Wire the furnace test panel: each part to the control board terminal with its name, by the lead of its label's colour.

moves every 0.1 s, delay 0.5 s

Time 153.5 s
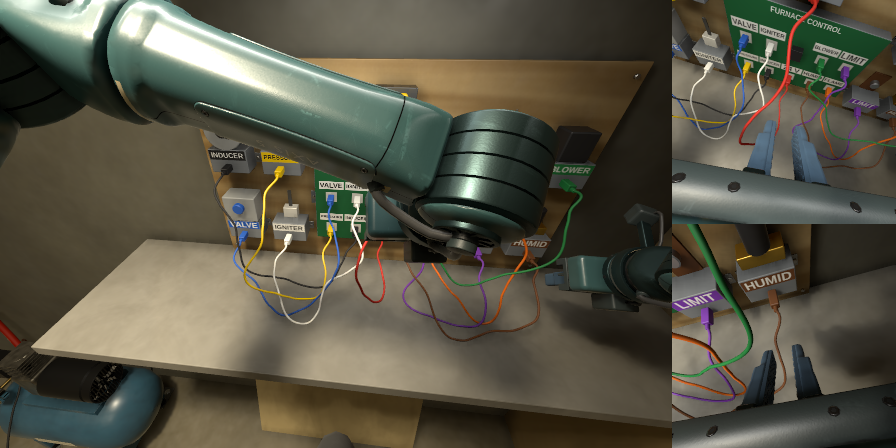C534 R598590333509577564599500486020e634543235 L515552324500570571600499501020e443497297 E500535

R508488490501508500500e499507493 L445494505500489501500
R509488491501508499500 L445495505500490500500
R510487493501508499500 L445497505499490500500
R511486495501508499500 L445498506499491501500
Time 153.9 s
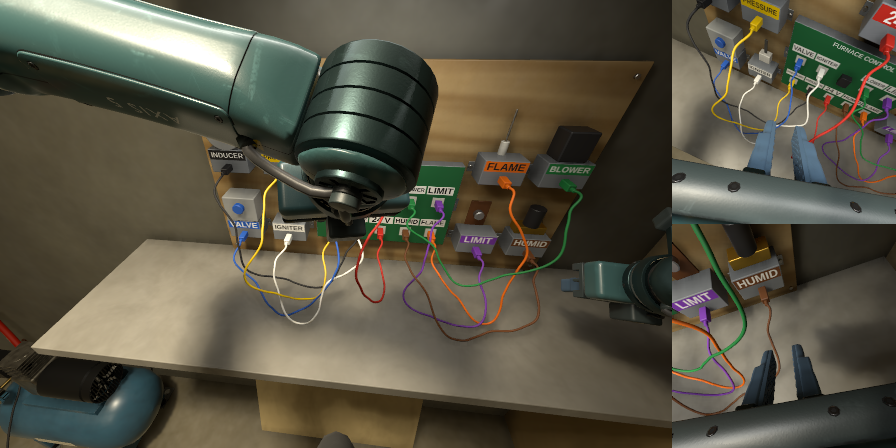C534 R599585327516575564597500476020e633545230 L491546324488571570599500517020e424495294 E500535

R511487496501508499500 L446500506500493501500
R511487496502508499500 L446502507500495500500
R511487496502508499500 L446504507
R511487497501508500500 L448510508e462527469
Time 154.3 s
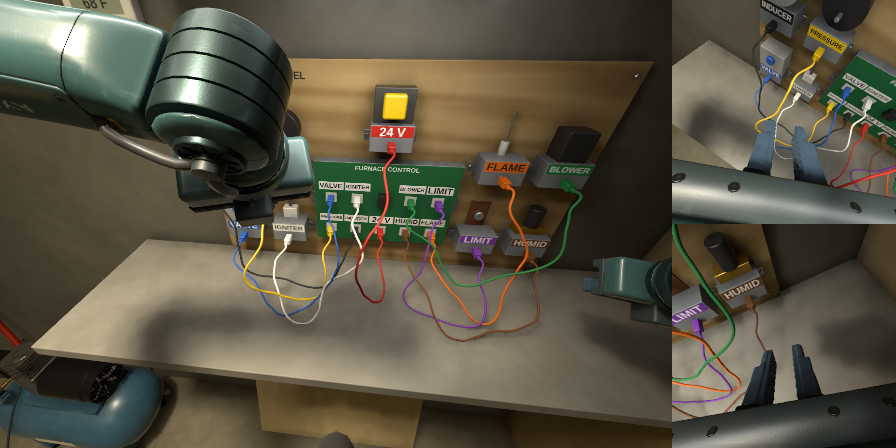C534 R603580323524574563593499464020e633548227 L467544327478571567595500532020e405498287 E500535

R511487497501507500500 L452517509e467528469
R512487497501506499500 L461526510
R512487497501506499500 L473537511
R511488498501505500500 L485542511
